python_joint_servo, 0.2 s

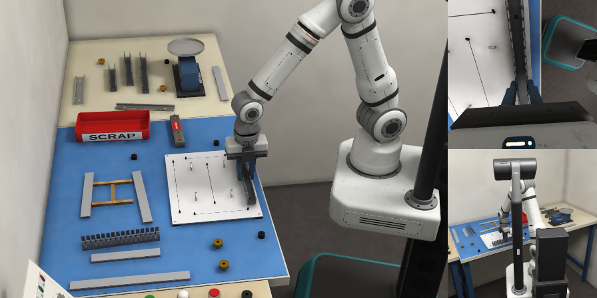R joints -32 16 124 -1 39 100, 411 214 887, 0 -1 -100, -93 -37 0, 24. Torso joints 431. Base. Camera 142 1601 1959, 19 -80 -57, -97 -24 0
arm.servo_j([-0.550, 0.287, 2.173, -0.009, 0.687, 1.747])
arm.gripper.move(0.024)
torso.move(0.431)
base.move(0.000, 0.000, 0.000)

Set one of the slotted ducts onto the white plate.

arm.servo_j([-0.550, 0.298, 2.176, -0.010, 0.673, 1.747])
arm.gripper.move(0.001)
